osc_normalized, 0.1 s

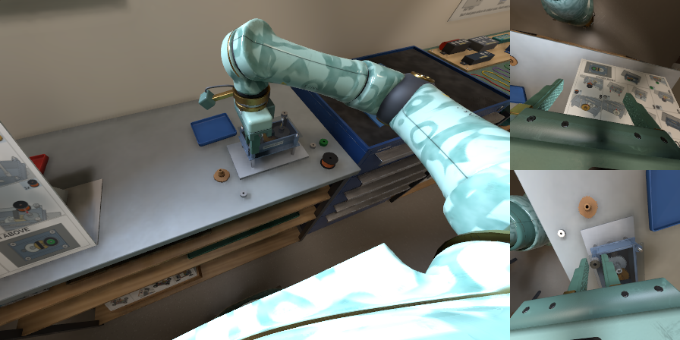R 472 -135 926, 0 0 -100, 100 -3 0, 25. L 402 337 1105, 0 -1 -100, 1 100 -1, 110. Base. Head -21 55. Camera 169 -26 1278, 53 -21 -82, -36 -93 0

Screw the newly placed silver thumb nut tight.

[-0.003, -0.002, -0.001, 0.000, 0.000, 0.000, 0.55, 0.000, 0.000, 0.000, 0.000, 0.000, 0.000, -1.00, 0.000, 0.000, 0.000, 0.000, 0.000]
